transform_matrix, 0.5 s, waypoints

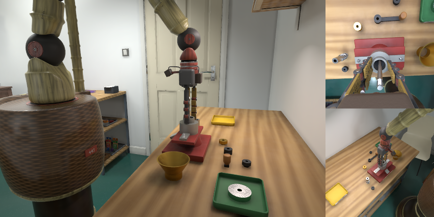R 525 195 135, 0 0 -100, 7 -100 0, 42. Base. Camera 755 -520 346, -42 88 -23, 91 42 -3
matrix: 0.997 0.073 0.003 0.525 0.073 -0.997 0.002 0.195 0.003 -0.002 -1.000 0.135; gripper: 0.042
base: 0.000 0.000 0.000

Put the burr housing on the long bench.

matrix: 0.997 0.073 0.002 0.526 0.073 -0.997 0.002 0.195 0.002 -0.002 -1.000 0.155; gripper: 0.032
